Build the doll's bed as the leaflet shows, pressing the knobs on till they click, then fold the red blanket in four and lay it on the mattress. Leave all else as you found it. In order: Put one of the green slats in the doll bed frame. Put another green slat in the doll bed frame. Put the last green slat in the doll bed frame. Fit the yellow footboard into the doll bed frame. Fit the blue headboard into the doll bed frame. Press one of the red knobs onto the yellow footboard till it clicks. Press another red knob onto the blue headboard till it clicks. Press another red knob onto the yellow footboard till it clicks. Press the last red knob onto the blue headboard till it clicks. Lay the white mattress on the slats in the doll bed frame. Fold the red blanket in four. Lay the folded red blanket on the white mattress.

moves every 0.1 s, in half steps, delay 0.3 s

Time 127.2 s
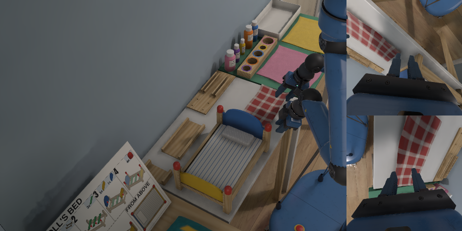C546 R585813565460590516409459508039e688762551 L575808518469591527483522404022e599747423

R443502462502450477500 L509496485485530505500
R443502462502450477500 L504498489490516502500
R443500462503450479500
R443500462502450479500
R446502465502452479500
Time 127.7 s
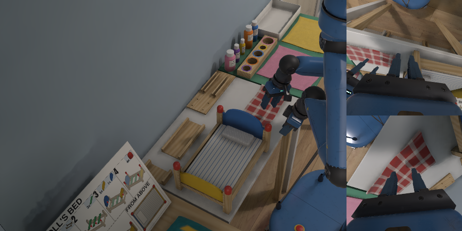C546 R569814553476597504410480461039e662763552 L578806512472594520446502416022e595746421

R453502471502458481500
R463500477502466486500
R479498488500482491500
hold
hold
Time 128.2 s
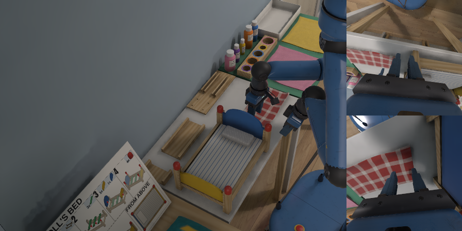C546 R553815543496600500435497424039e636757549 L578806512472594519445500417022e595746421

R503500501501500502500
R500500500
L500500500
hold
hold
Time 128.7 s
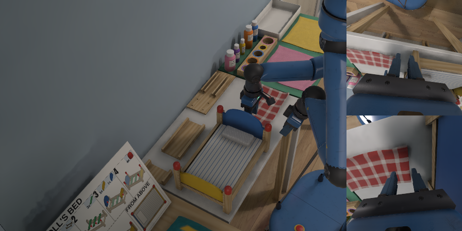C546 R551815542500600500441500419039e631754549 L578806512472594519445500417022e595746421

hold
R500520500503500497500
R497540499506500495500
R495544498508500494500
R496538500508500494500
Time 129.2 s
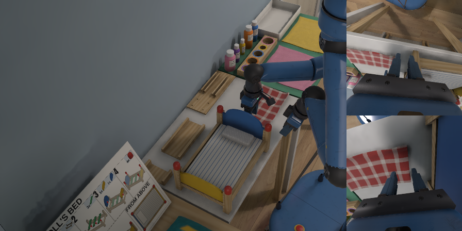C546 R551815542500600500441500419039e631754548 L578806512472594519445500417022e595746421

R497528499
R499520498
R500516500
R500514500
R500508500
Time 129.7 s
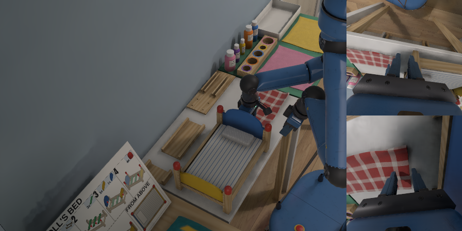C546 R550825542505600506442508419039e625751547 L578806512472594519445500417022e595746421

R500502500
hold
hold
hold
R500504500
R500504500500500500490
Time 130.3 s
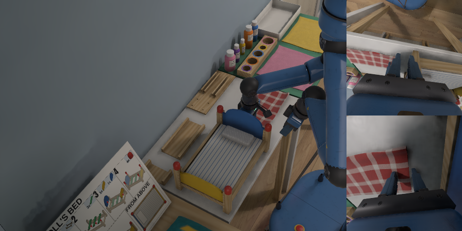C546 R550828542504600506442507419039e624751547 L578806512472594519445500417022e595746421

R503504505
R506504508502500499481
R508504512
R510504513502500499475
R510504513
R510504511500500500495
R509504509499500498495
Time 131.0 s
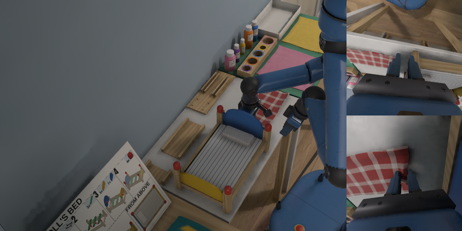C546 R550828543504600506442508419014e625752547 L578806512472594519445500417022e595746421

R509504509
hold
hold
hold
hold
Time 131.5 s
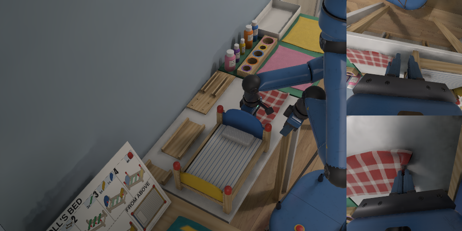C546 R552828545505600506442508419006e627753548 L578806512472594519445500417022e595746421

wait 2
R510478513497500503500
R521452526492500506500
R524434533490500507490
R528426538488500508500
R533430547485500511500
R538440553482500513500
